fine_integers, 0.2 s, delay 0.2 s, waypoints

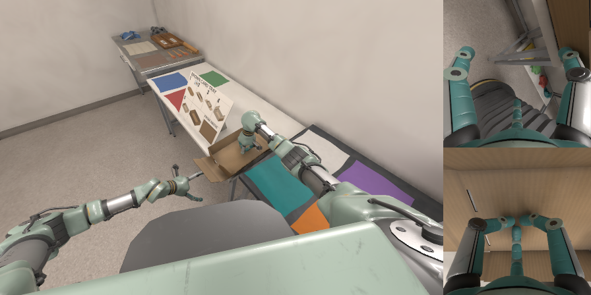R 583 -233 812, 1 0 -100, 6 100 0, 11, tips 0 -13 141, 12 6 142, -12 6 142. L 432 57 793, 34 -62 -71, 34 -63 70, 142, tips 0 81 147, 71 -41 146, -71 -41 147. Base. Head -10 52. Camera 95 -11 1501, 61 -11 -79, -17 -98 0
58263,-23315,81234,994,31280,31,1075,0,-1285,14122,1205,613,14162,-1239,597,14181,43228,5685,79322,23021,5803,2446,14210,0,8079,14669,7137,-4091,14617,-7076,-4073,14658,0,0,0,-1751,9078

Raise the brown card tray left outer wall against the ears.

57813,-23420,79775,863,31414,-71,2729,0,-2227,14614,1892,1038,14557,-1692,906,14494,44676,3133,80276,22999,5710,2326,14210,0,8331,14557,7101,-4137,14601,-7138,-4142,14598,-7,-8,2,-1792,9076
